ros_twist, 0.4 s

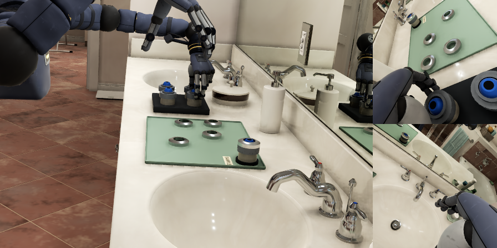R 391 -419 335, 0 0 -100, 98 -20 -1, 96, tips 15 -12 123, 21 106 124, 4 106 125, -13 107 122, -28 104 102. L 605 308 66, -1 1 -100, -12 99 1, 57, tips 16 -9 124, 24 -82 125, 6 -81 126, -10 -42 56, -22 -42 51. Base. Camera 202 -1426 497, 20 93 -29, 98 -19 8

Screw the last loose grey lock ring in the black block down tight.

right_twist: {linear: {x: 0.000, y: 0.000, z: 0.000}, angular: {x: 0.00, y: 0.00, z: 0.00}}
right_gripper: {position: 0.096}
right_thumb: {thumb_x: 0.000, thumb_y: 0.000, thumb_z: 0.000}
right_index: {index_x: 0.000, index_y: 0.000, index_z: 0.000}
right_middle: {middle_x: 0.000, middle_y: 0.000, middle_z: 0.000}
right_ring: {ring_x: 0.000, ring_y: 0.000, ring_z: 0.000}
right_little: {little_x: 0.000, little_y: 0.000, little_z: 0.000}
left_twist: {linear: {x: 0.001, y: 0.000, z: 0.000}, angular: {x: -0.01, y: -0.01, z: 1.65}}
left_gripper: {position: 0.059}
left_thumb: {thumb_x: 0.000, thumb_y: -0.002, thumb_z: 0.000}
left_index: {index_x: 0.000, index_y: -0.003, index_z: 0.000}
left_middle: {middle_x: 0.000, middle_y: -0.003, middle_z: 0.000}
left_ring: {ring_x: 0.000, ring_y: 0.005, ring_z: 0.012}
left_little: {little_x: 0.000, little_y: 0.004, little_z: 0.010}
cmd_vel: {linear: {x: 0.000, y: 0.000}, angular: {z: 0.000}}
